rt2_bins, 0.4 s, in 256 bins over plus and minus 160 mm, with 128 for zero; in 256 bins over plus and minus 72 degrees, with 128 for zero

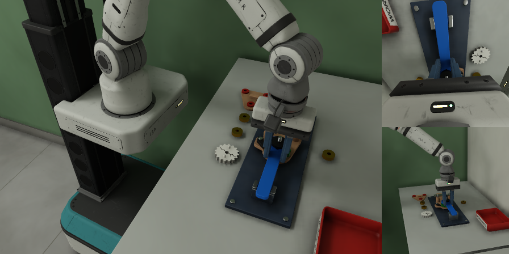R 540 -110 59, 0 0 -100, -100 -9 0, 24. Base. Camera 629 -633 562, -37 66 -65, 88 48 -1

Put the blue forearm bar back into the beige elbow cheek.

0 128 128 125 128 128 128 163 128 128 128
